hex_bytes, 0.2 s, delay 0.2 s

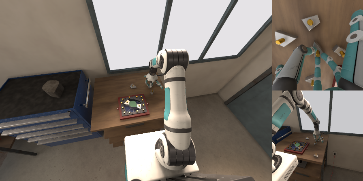R 146 765 672, 0 100 0, -70 0 -71, 20, tips 0 -18 147, 112 -37 129, 11 15 147, -10 14 147, -112 -36 130. Base. Camera 804, 0 79 62, 100 0 0

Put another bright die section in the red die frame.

800800800800800800EF180084D8008008008007D97BE8008267BE800800800800800800800
